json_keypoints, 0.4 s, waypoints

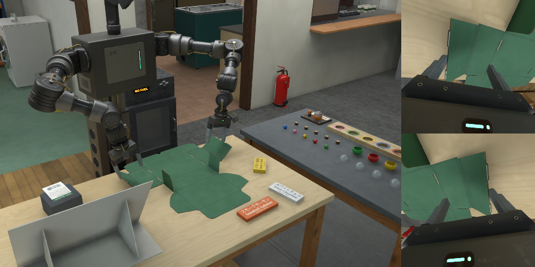R 450 -216 73, 2 23 -97, -10 -97 -23, 92. L 494 249 73, -2 -23 -97, -8 -97 23, 93. Base. Camera 1660 -911 916, -66 60 -44, 67 74 0
{"right": {"points": [447.3, -243.7, 189.6, 455.7, -161.3, 86.1, 444.7, -270.1, 59.8]}, "left": {"points": [495.6, 277.3, 189.8, 488.8, 194.7, 86.3, 498.2, 304.0, 59.9]}, "base": [0.0, 0.0, 0.000]}

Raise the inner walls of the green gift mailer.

{"right": {"points": [453.0, -185.8, 201.6, 460.5, -107.3, 95.9, 450.8, -214.3, 72.8]}, "left": {"points": [491.5, 218.7, 201.1, 484.2, 140.5, 95.0, 494.0, 247.9, 72.4]}}
